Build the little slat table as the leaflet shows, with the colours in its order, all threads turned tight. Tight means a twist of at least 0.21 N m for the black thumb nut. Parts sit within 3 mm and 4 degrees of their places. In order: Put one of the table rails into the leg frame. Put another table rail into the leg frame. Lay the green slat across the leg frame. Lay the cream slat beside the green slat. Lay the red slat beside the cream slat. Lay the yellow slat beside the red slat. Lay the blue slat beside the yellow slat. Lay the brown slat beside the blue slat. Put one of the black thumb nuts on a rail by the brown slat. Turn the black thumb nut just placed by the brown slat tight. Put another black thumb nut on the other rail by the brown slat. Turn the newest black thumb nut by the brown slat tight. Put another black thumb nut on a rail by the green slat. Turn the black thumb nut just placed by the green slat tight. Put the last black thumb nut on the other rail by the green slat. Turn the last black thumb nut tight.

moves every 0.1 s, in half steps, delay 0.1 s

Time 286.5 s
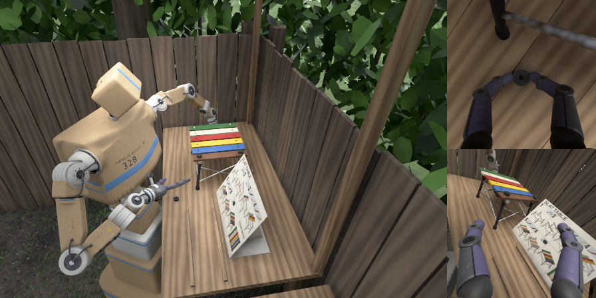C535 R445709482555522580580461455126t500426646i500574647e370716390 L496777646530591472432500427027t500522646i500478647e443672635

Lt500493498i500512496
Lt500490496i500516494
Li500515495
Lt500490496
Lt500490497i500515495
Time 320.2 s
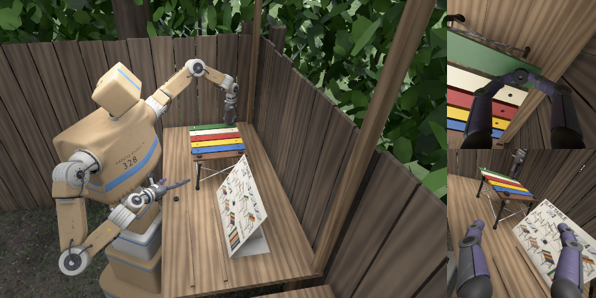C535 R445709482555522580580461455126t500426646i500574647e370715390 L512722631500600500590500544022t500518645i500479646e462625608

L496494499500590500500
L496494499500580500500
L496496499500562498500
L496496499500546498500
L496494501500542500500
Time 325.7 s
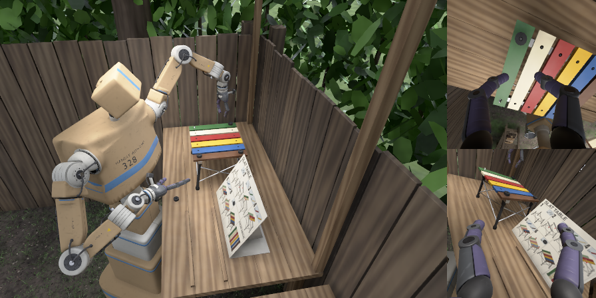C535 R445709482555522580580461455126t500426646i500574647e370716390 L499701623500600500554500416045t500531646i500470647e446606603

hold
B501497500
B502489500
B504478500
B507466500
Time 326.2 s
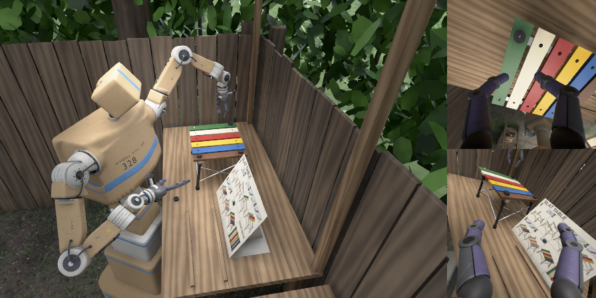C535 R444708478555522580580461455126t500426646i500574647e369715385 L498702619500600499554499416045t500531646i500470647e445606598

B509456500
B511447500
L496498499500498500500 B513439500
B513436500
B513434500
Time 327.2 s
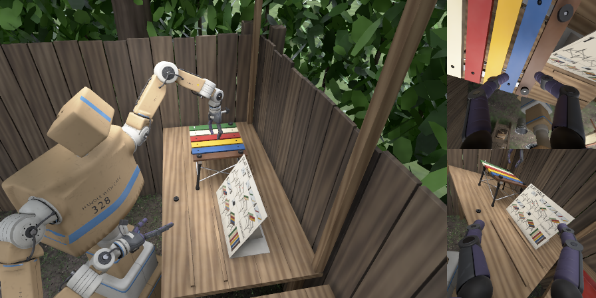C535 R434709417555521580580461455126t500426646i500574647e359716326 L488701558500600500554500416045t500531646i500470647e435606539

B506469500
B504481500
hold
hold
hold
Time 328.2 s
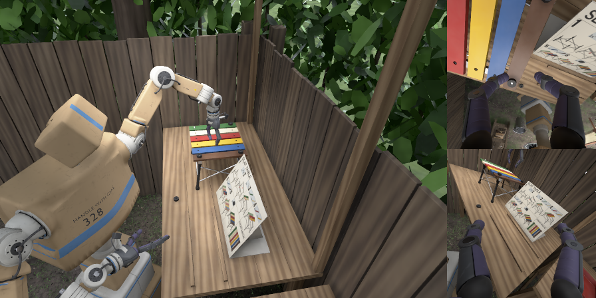C535 R433709409555522580580461455126t500426646i500574647e358716317 L487701550500600500554500416045t500531646i500470647e434606530

L491500489498490502500
L481504473495478505500e496508518
L468514451490466513500e493520535
L458526436485458518500e498534548
L456544436485450522500e505548555
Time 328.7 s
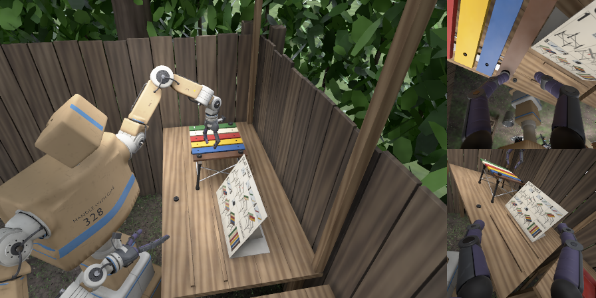C535 R433709409555522580580461455126t500426646i500574647e358716317 L481705541493599493571500430045t500531646i500470647e432610537

L457560446491444521500e511554552
L462572467498442516500
L468578484505442511500
L468576496510446503500
L468572500514450500500
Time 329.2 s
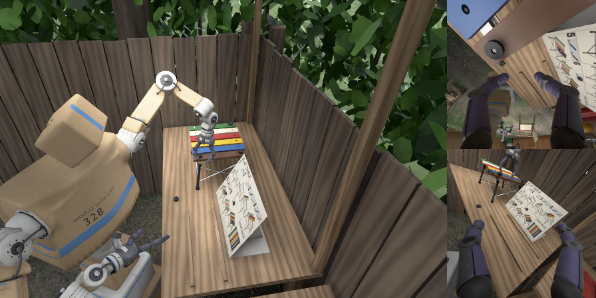C535 R433709409555522580580461455126t500426646i500574647e358716317 L472724534486598486596509473045t500531646i500470647e433623549

L464564497515458496500
L462558495515462494500
L457554488513466492500
L453550486511470491500
L452546484509476493500
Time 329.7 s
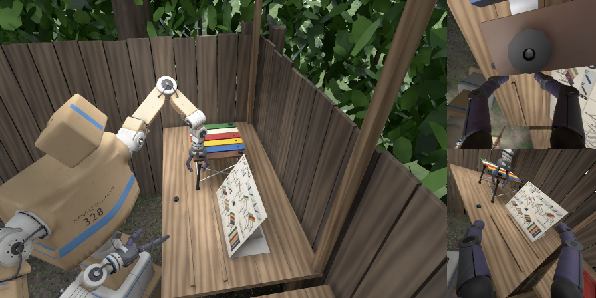C535 R433709409555522580580461455126t500426646i500574647e358715317 L462740532495600495600505508045t500531646i500470647e430632556

L452542482507480495500
L450540479506480497500
L451536477504482497500
L445540475504484497500
L441544472503486496500
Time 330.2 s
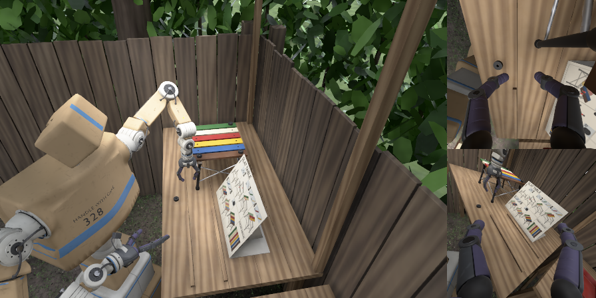C535 R433709409555522580580461455126t500426646i500574647e358716317 L450751527499600499597501525045t500531646i500470647e431640559

L435550469502490498500
L436554467
L443552470
L458546478
L473534488500500500500
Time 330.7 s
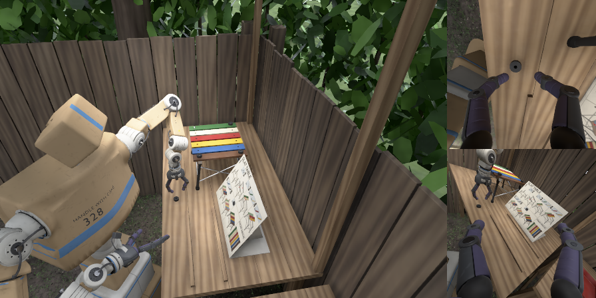C535 R433709409555522580580461455126t500426646i500574647e358716317 L436765520500600500596500529045t500531646i500470647e431660562

L487522494
L494508497
hold
hold
hold
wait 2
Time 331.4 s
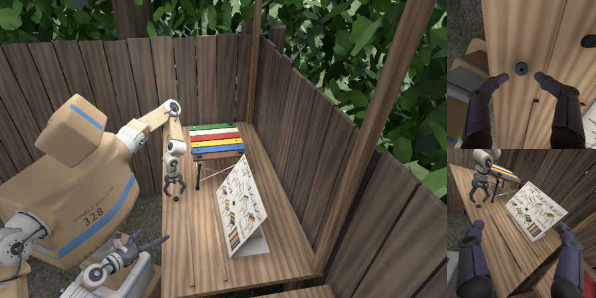C535 R433709409555522580580461455126t500426646i500574647e358716317 L434768520500600500596500529045t500531646i500470647e430664563

L500498500
hold
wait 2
L498512500
L498526500
L498534500
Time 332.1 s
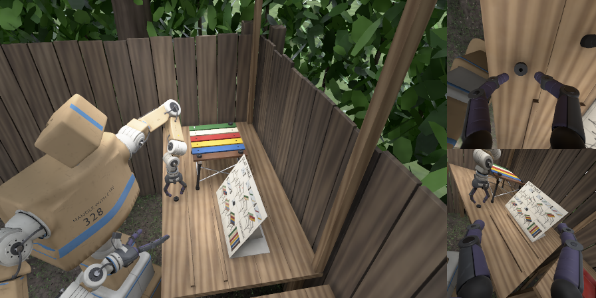C535 R433709409555522580580461455126t500426646i500574647e358716317 L435770520500600500596500529045t500531646i500470647e430667563

L498532500
L498524500
L498514500
L496506497
hold
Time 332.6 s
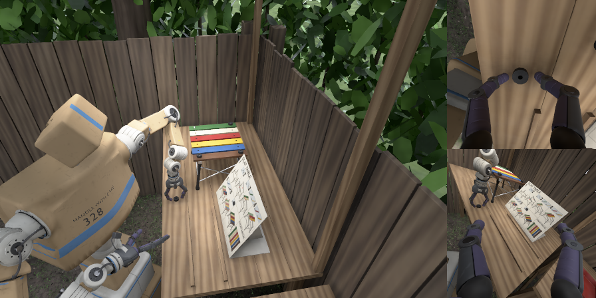C535 R433709409555522580580461455126t500426646i500574647e358716317 L435777520500600500596500529045t500531646i500470647e428673563

L498498500
hold
Lt500495500i500505500
hold
Lt500495500i500505500
Lt500495500i500505500
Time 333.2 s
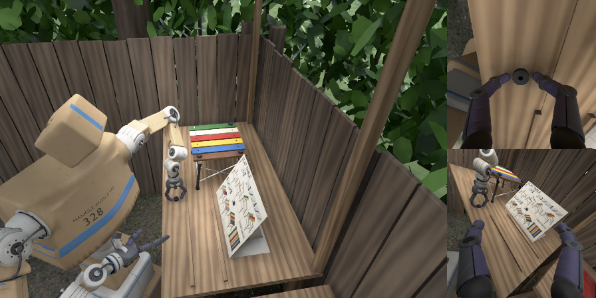C535 R433709409555522580580461455126t500426646i500574647e358716317 L435777520500600500596500529035t500526646i500474647e428673563

Lt500495500i500505500
Lt500495500i500505500
Lt500495500i500505500
Lt500498499i500503499
Lt500495498i500510497
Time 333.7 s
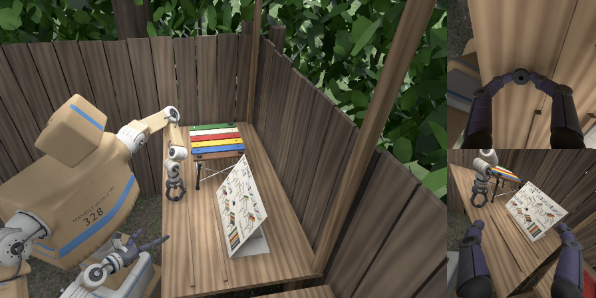C535 R433709409555522580580461455126t500426646i500574647e358716317 L435777520500600500596500529026t500521646i500478647e428673563

Lt500491496i500516494
Lt500489496i500516494
Lt500489496i500516494
hold
hold
L498484500
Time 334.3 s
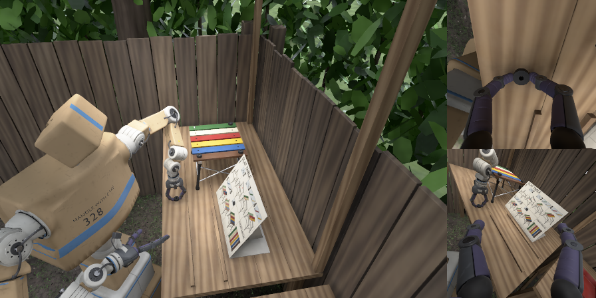C535 R433709409555522580580461455126t500426646i500574647e358716317 L435777520500600500596500529024t500520645i500480646e428673563

L499470504
L502452514
L504438531500498500500
L507430555500488500500
L512428576500476500500
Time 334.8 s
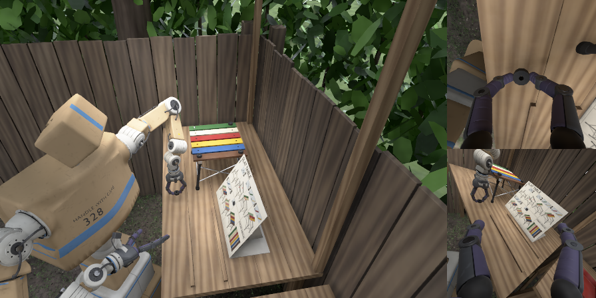C535 R433709409555522580580461455126t500426646i500574647e358716317 L436765526500600500595500532024t500520645i500480646e433652561

L515434589498464500500
L512440594498456500500
L507442600498450500500
L503444597500446500500
L500442593500444500500
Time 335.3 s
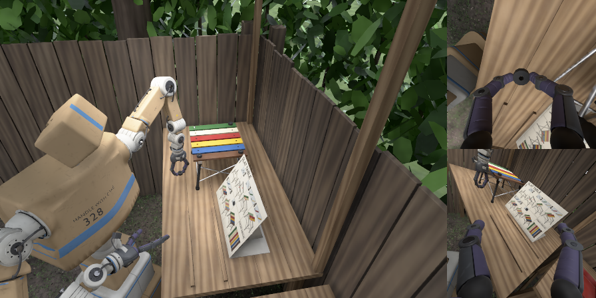C535 R433709409555522580580461455126t500426646i500574647e358716317 L439750551500600499575500567024t500520645i500480646e427625553

L496438590500442500500
L494436588500442502500
L495436586500442502500
L498434589500440500500
L500434589500442500500
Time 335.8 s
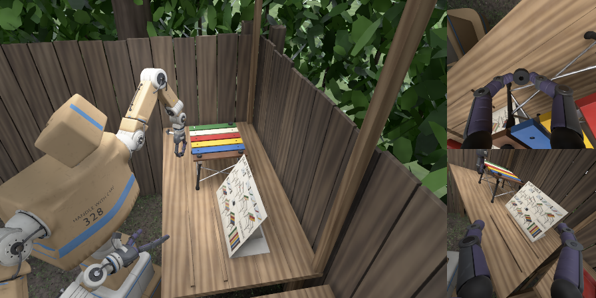C535 R433709409555522580580461455126t500426646i500574647e358716317 L439734574500600499530501595024t500520645i500480646e418616550

L506434592500442500500
L512438590500444500500
L518440593502446502500
L524446592502450502500
L532452591502452500500
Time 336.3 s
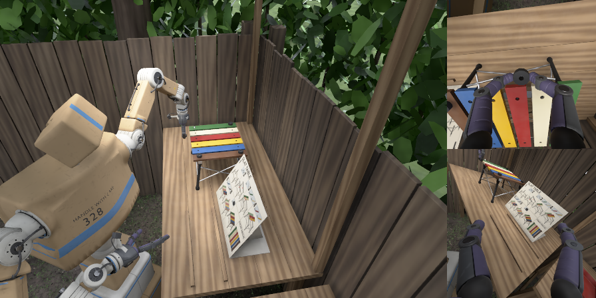C535 R433709409555522580580461455126t500426646i500574647e358715317 L444719598499600499481501598024t500520645i500480646e417618553

L540456592502452498500
L545464591502452498500
L544474582502456500500
L537490567502462500500
L529506552504468499500
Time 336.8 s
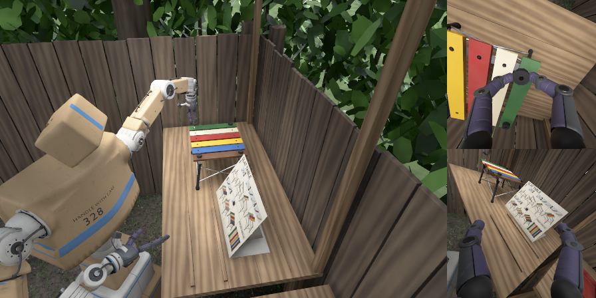C535 R433709409555522580580461455126t500426646i500574647e358715317 L455712620499600499444501583024t500520645i500480646e429640560

L514514532504480499500
L502512514502492498500
L497506504
hold
hold
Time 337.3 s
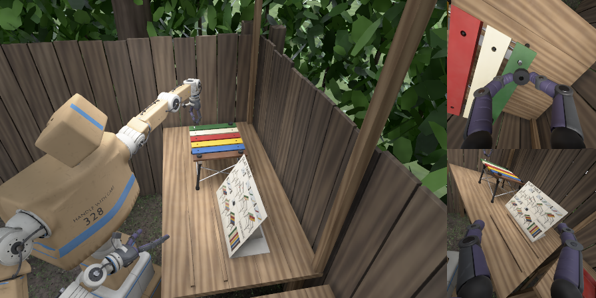C535 R433709409555522580580461455126t500426646i500574647e358715317 L457715624500600500437500577024t500520645i500480646e431652562

hold
hold
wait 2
L495494495
hold
L495496495
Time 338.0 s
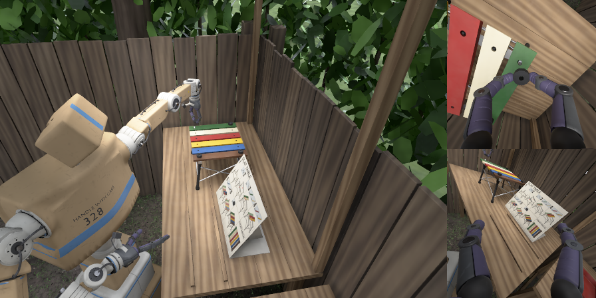C535 R433709409555522580580461455126t500426646i500574647e358715317 L457715624500600500437500577024t500520645i500480646e431651562

hold
hold
hold
L495498495
L493502493
L493504491
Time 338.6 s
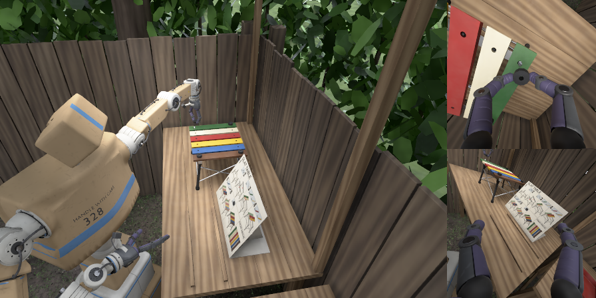C535 R433709409555522580580461455126t500426646i500574647e358715317 L457715624500600500437500577024t500520645i500480646e431650562

L493502491
L491504491
L489504490
L491504493
L491504493
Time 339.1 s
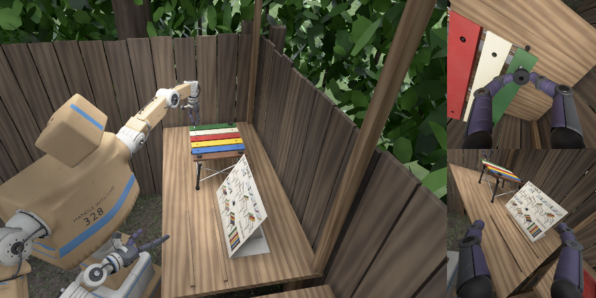C535 R433709409555522580580461455126t500426646i500574647e358715317 L456717622500600500437500577024t500520645i500480646e430646561

L493506493
L495506493
L497506496
L496506497
L496508497
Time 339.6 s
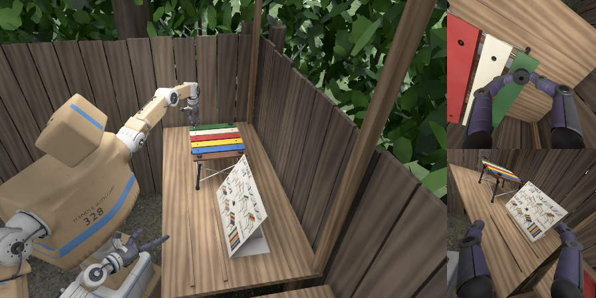C535 R433709409555522580580461455126t500426646i500574647e358715317 L455720621500600500437500577024t500520645i500480646e430645561

L496508497
L496506497
L496506497
L496504497
hold
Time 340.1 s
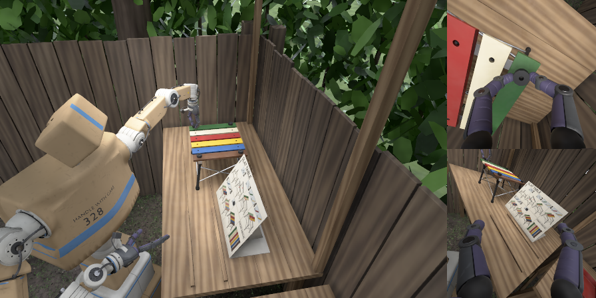C535 R433709409555522580580461455126t500426646i500574647e358715317 L455722622500600500437500577024t500520645i500480646e430646561

L496496497
hold
hold
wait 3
L497496496500546500500t500488496i500517494
L497496496500592500500t500487496i500519493
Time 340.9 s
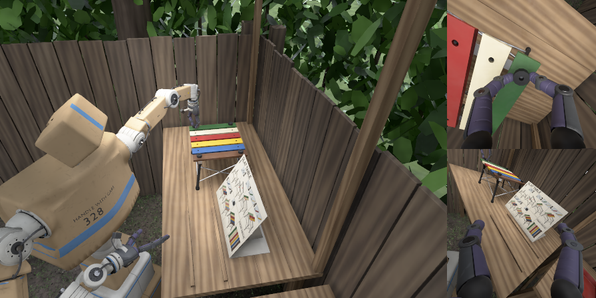C535 R433709409555522580580461455126t500426646i500574647e358715317 L455722622500600500439500579024t500520645i500480646e429646561

L496496497500614500500
L496496497500616500500
L497496496500616500500
L497496496500618500500
L497496496500620500500
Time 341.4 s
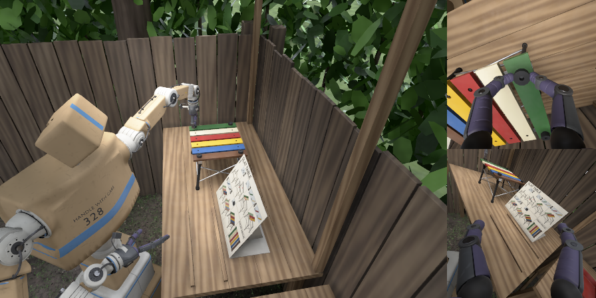C535 R433709409555522580580461455126t500426646i500574647e358715317 L455722622500600500533500594023t500521646i500481646e428644562

L497496496500620498500
L497498496500616498500
L497498496500616500500
L497496496500616500500
L497498496500618500500
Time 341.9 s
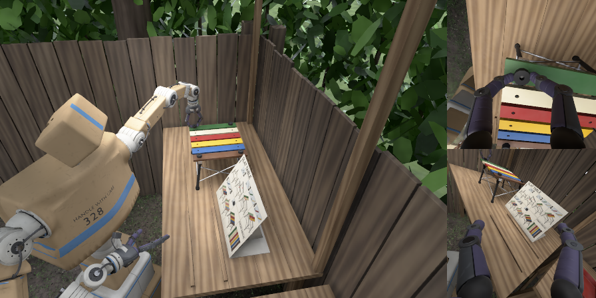C535 R433709409555522580580461455126t500426646i500574647e358715317 L455722622500600501598500519023t500521646i500481646e427647563

L497498496500618500500
L497498494500620500500
L497498494498618500500
L497498496498618500500
L495498495500618500500
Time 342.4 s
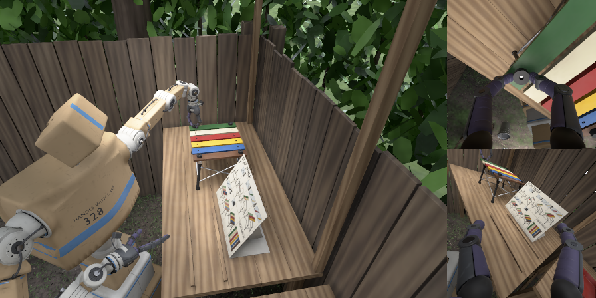C535 R433709409555522580580461455126t500426646i500574647e358715317 L455722622500600500566500425023t500520646i500480646e424654565

L495498495502618500500
L495498493500618502500
L495496495500616502500
L495498495500620500500
L495498495500610500500
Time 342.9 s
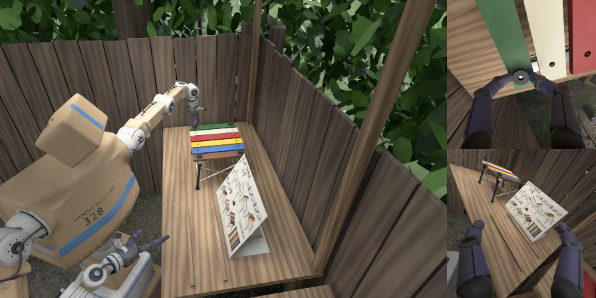C535 R433709409555522580580461455126t500426646i500574647e358715317 L455722621500600500467500405023t500519646i500479646e423657566

L495498495500570500500
hold
L496496497500506500500
hold
hold
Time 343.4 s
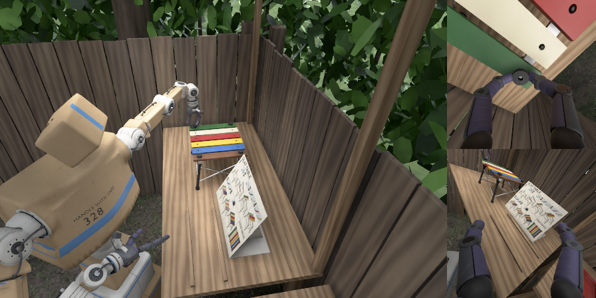C535 R433709409555522580580461455126t500426646i500574647e358715317 L455722621500600500432500427023t500519646i500479646e423658566

Lt500491497i500515495
L496496497500502500500t500497499i500505499
L496496497500500500500t500501500i500499500
L496494497500490500500t500503500i500497500
L496494497500450500500t500505500i500496500
L496496497500408500500
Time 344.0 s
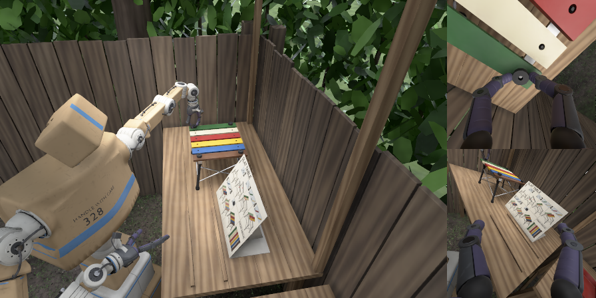C535 R433709409555522580580461455126t500426646i500574647e358715317 L455722621500600500436500423029t500522646i500476647e423658566

L498496498500384500500t500503500
L498496498500378500500t500502500e502500498
L496496497500380500500
L496498497500376498500
L496496497500378498500
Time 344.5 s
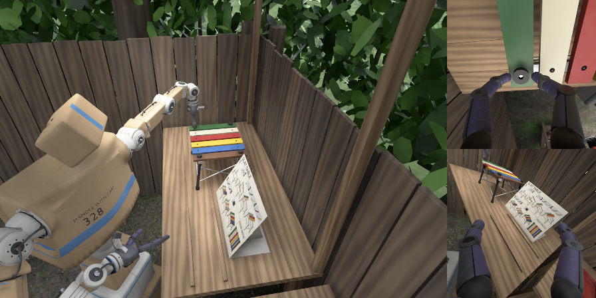C535 R433709409555522580580461455126t500426646i500574647e358715317 L455722621499600500533500406036t500526646i500474647e424656565

L496496497500378500500
L496496497500378500500
L498496498500380500500
L498496498500380500500
L498496498500380500500
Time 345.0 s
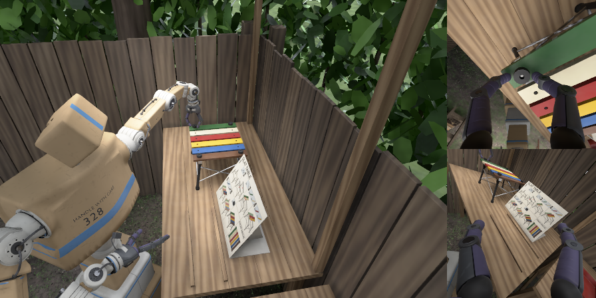C535 R433709409555522580580461455126t500426646i500574647e358715317 L455722621500600499599500486036t500526646i500474647e426649564

L496496497502378500500
L496496497502378500500
L496496499500380500500
L496496499500380500500
L496496497500380500500
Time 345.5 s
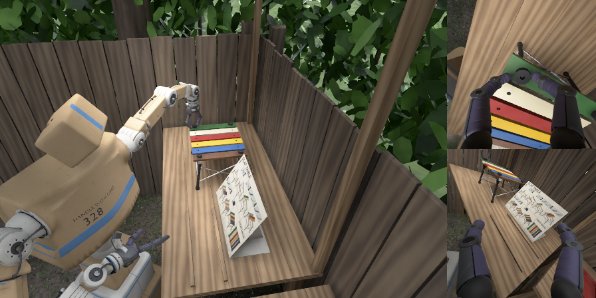C535 R433709409555522580580461455126t500426646i500574647e358715317 L455722621500600500566500575036t500526646i500474647e428644562

L498496498500378500500
L498496498500378500500
L496498497500378502500
L496496497500380500500
L496496497500380500500e508516501
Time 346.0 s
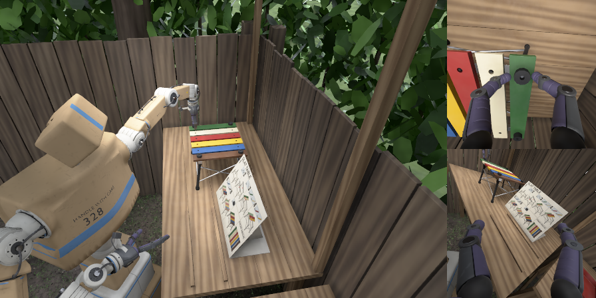C535 R433709409555522580580461455126t500426646i500574647e358715317 L455722621500600500464500593036t500526646i500474647e429645561

L494496497500380500500
L494496497500378500500
L496496497500378500500
L496498497498380500500
L496498497498380500500
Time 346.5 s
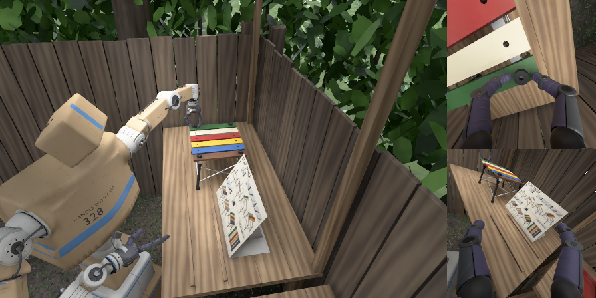C535 R433709409555522580580461455126t500426646i500574647e358715317 L455722621500600500400500501036t500526646i500474647e432651561

L496498497500386500500
L496496497500426500500
L496496497
hold
hold
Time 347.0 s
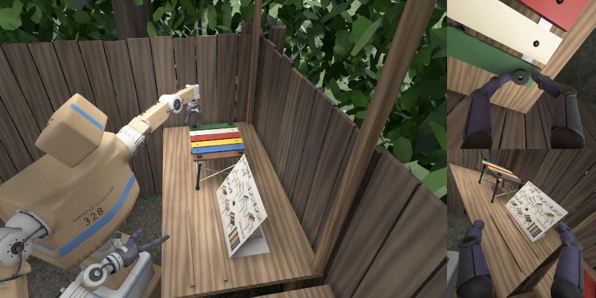C535 R433709409555522580580461455126t500426646i500574647e358715317 L455722621500600500421500439036t500526646i500474647e433654561

Lt500495500i500506500
hold
Lt500495500i500506500
Lt500495500i500501499
Lt500498500
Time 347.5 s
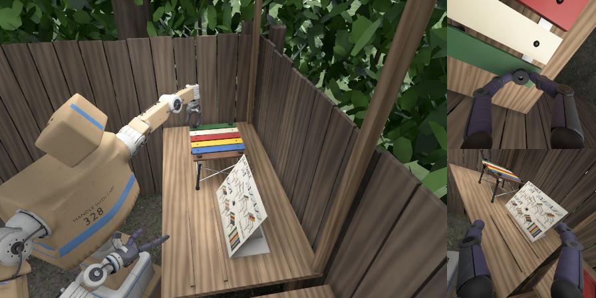C535 R433709409555522580580461455126t500426646i500574647e358715317 L455722621500600499420500440027t500520646i500477647e433654561

Lt500496498i500509497
Lt500491497i500518495
Lt500487495i500523492
L496496497502506500500i500521492
L496496497502544500500
L496496497500586500500
L496496497500610500500i500520493
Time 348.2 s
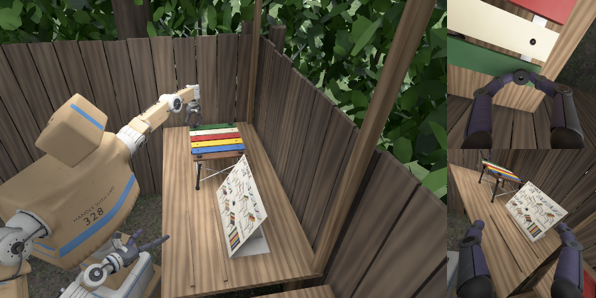C535 R433709409555522580580461455126t500426646i500574647e358715317 L455722621500600500406500465024t500520646i500479646e433653561

L496496497500616500500
L496496497500614500500
L496496497500614500500
L497496496500614500500
L497496496500612500500
